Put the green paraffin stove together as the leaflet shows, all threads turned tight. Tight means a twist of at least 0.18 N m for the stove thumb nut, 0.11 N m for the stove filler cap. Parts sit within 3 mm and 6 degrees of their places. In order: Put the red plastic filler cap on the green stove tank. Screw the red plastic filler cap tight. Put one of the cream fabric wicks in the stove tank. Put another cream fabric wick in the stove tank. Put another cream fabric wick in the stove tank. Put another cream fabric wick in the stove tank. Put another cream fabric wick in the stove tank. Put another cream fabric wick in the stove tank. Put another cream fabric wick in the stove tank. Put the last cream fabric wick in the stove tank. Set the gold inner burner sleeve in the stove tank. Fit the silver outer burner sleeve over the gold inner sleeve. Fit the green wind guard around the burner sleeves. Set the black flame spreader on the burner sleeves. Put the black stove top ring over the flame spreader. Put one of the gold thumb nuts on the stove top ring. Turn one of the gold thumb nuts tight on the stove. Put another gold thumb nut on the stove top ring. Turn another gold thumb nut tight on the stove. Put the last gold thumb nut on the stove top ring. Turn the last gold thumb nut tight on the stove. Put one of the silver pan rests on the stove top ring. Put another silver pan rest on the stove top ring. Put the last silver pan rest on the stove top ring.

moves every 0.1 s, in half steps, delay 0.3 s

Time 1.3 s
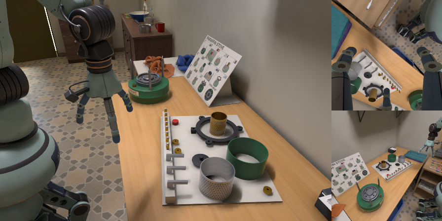C532 R460592383500600500460500591142t500418647i571541647m429541647e392485414

hold
R501492501
R501478501e499478499
R504462501501500499500e501458496
R507454501e503446494
R504466501e506452494
R496478499499500501500e506464494
R491494497
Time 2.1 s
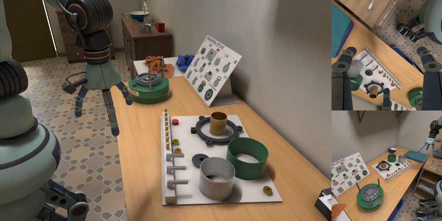C532 R461584383501600501460500591142t500418647i571541647m429541647e391478414

R494502497499500501500
hold
R499496499
hold
R503500506t500505500i496498500m504498500
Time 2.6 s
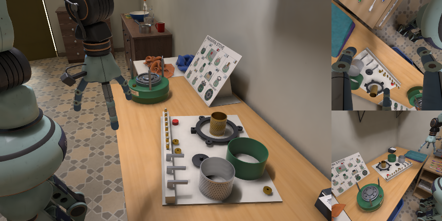C532 R460582383500600500460500591142t500418647i571541647m429541647e392473413

R504504521
R507510544500502500500i496498500m504498500
R512514568t500503500i497498500m503498500
R515518585500502500500t500503500i496498500m504498500
R515520596501504499500t500503500
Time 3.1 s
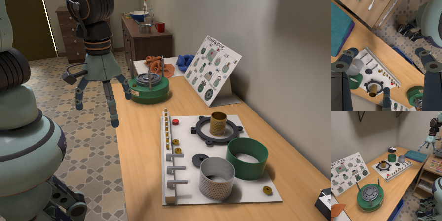C532 R461582386500600500460500592139t500423647i567539647m433539647e392474413

R515520599t500503500i497498500m503498500
R516520600503504500500t500503500i497498500m503498500
R518522602t500503500i497498500m503498500
R519522600503504500500t500503500i497498500m503498500
R518520599t500503500i497498500m503498500
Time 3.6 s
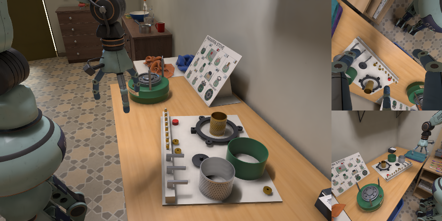C532 R466588413500600499463501593127t500428647i561536647m439536647e395474416

R518520602501504499500t500503500i497498500m503498500
R516522603t500503500i497498500m503498500
R516522600503502500500t500503500i497498500m503498500
R516520600503504500500t500503500i497498500m503498500
R516520595t500499500i497498500m503498500
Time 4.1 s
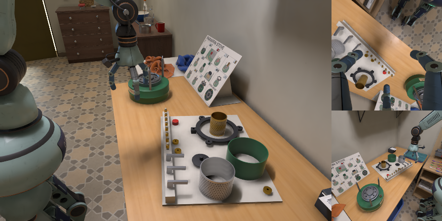C532 R471594440500600499466501594116t500433647i557533647m443533647e405477422

R515518585503502500500t500497500i497498500m503498500
R513514564503502500500i496498500m504498500
R509508542501502499500
R504504521i496498500m504498500
Ri496498500m504498500
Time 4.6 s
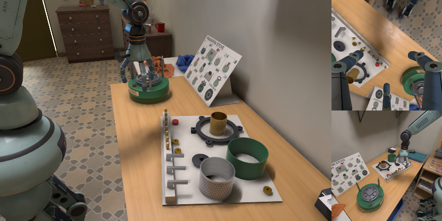C532 R475599463500600500468500595110t500432647i553530647m447530647e415482432

R500500500
Ri496498500m504498500
Ri496498500m504498500
Ri496498500m504498500 B505498493
Ri496498500m504498500 B517493477
Ri496498500m504498500 B529487460
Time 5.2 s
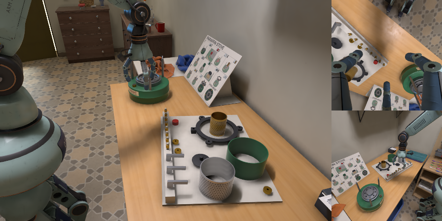C532 R476600466500600500468500595101t500432647i546527647m454527647e415483433

Ri496497500m504497500 B536483450
Ri496497500m504497500 B534484453
Ri496497500m504497500 B523489468
Ri496498500m504498500 B509495487
Ri495498500m505498500
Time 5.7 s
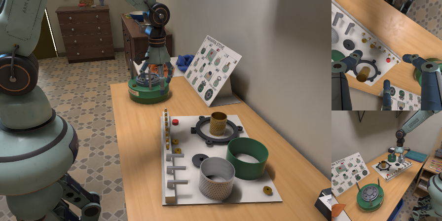C532 R499600452500600500482500598093t500432647i541523647m459523647e433483427

Ri495498500m505498500
Ri495497500m505497500
Ri495497500m505497500
Ri495497500m505497500
Ri495497500m505497500
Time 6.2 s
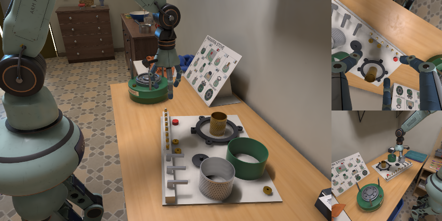C532 R501600449500600500484500599083t500432647i535520647m465520647e436483426

Ri495497500m505497500
Ri495497500m505497500
Ri495497500m505497500
Ri495497500m505497500
Ri495497500m505497500
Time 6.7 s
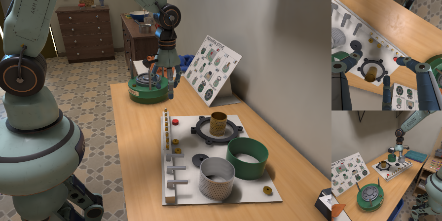C532 R501600449500600500484500599072t500432647i527516647m473516647e436483426

R501506504500502500500i495497500m505497500
R504518513500510500500i495497500m505497500
R509534523500518500500i495497500m505497500
R510550532500524500500i495497500m505497500
R512558540500528500500i495497500m505497500
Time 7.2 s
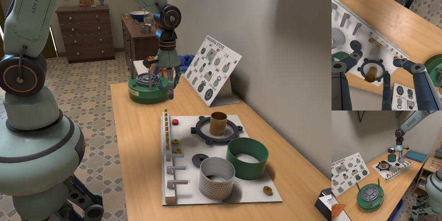C532 R502601450500600500487500599061t500432647i520512647m480512647e438484427

R513564544500532500500i495497500m505497500
R515566545500532500500i495497500m505497500
R515568545501534499500i495497499m505497499
R515568545501534499500i494497499m506497499
R515566545501534499500i495497500m505497500
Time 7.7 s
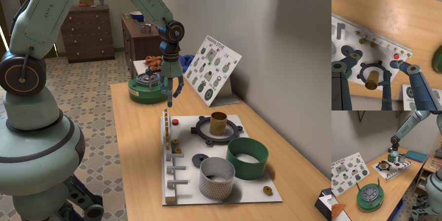C532 R505617460500600499514501599050t500432647i513508647m487508647e449493435

R513564544501532499500i496497500m504497500
R512558540500530500500i496497500m504497500
R510550532501526501500t500512500i496498498m504498498
R510538524501518499500t500523500i485492490m515492490
R506524517501510499500t500512499i497499499m503499499
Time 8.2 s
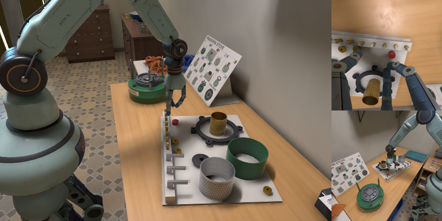C532 R509635472500600499544501590040t500432647i507504647m493504647e459506445

Rt500506499
R500500500500502500500t500505500
Rt500505500
Rt500505500
Rt500505500
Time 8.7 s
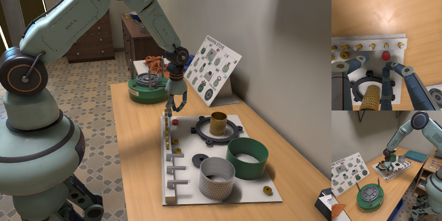C532 R510641476500600500553500585027t500449646i507502647m493502647e462511448

Rt500505500
Rt500505500
Rt500505500
Rt500505500
Rt500505500
Rt500505500
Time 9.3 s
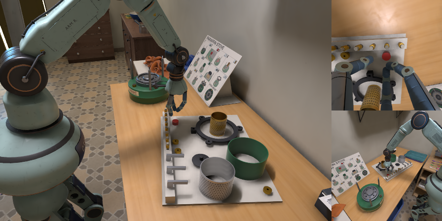C532 R510641476500600500553500585021t500458647i507502647m493503647e462511448

Rt500505500
Rt500505500
Rt500505500
Rt500505500
R500508500t500505500
